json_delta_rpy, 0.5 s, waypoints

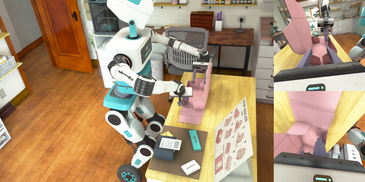R 396 -45 825, 11 62 -78, -99 -1 -14, 0. L 449 117 856, 0 -97 -24, -100 0 0, 64. Base. Camera 641 -1372 1846, -33 75 -57, 94 33 -11

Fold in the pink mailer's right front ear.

{"right": {"position": {"x": 34.3, "y": -64.4, "z": -1.3}, "rotation": {"roll": -0.4, "pitch": -1.5, "yaw": 1.5}}, "left": {"position": {"x": -2.2, "y": 1.2, "z": -12.3}, "rotation": {"roll": 1.2, "pitch": 0.1, "yaw": 0.0}, "grip": 0.51}, "base": {"forward": -0.1, "left": 0.0, "turn_left": 0.0}}
